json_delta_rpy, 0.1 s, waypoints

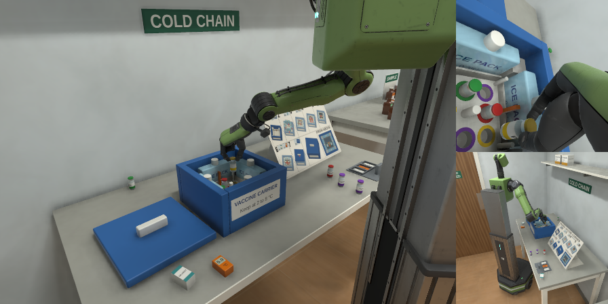R 317 -353 153, 1 -34 -94, 100 7 -2, 7, tips 15 31 124, 15 62 125, 6 45 62, -11 44 55. Base. Camera 231 529 548, 11 -92 -39, -99 -10 -4

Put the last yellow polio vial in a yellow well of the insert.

{"arm": {"position": {"x": 1.0, "y": -2.4, "z": -22.1}, "rotation": {"roll": 0.3, "pitch": 0.1, "yaw": -1.5}, "grip": 0.00, "thumb": {"thumb_x": 0.8, "thumb_y": 11.0, "thumb_z": -3.0}, "index": {"index_x": 2.0, "index_y": -9.2, "index_z": -2.6}, "middle": {"middle_x": -0.1, "middle_y": -1.3, "middle_z": 0.9}, "ring": {"ring_x": 0.0, "ring_y": 0.1, "ring_z": 0.0}}}
